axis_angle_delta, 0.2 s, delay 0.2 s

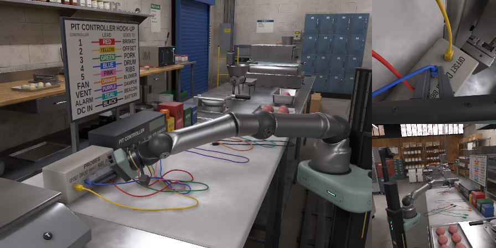R 969 -23 51, 87 -23 -45, 50 47 73, 12. Camera 1084 930 478, -38 -89 -26, -92 39 1

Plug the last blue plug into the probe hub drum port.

position: 0.5 -1.2 0.0; rotation: -0.59 -0.70 -0.41 0.5; gripper: 0.0
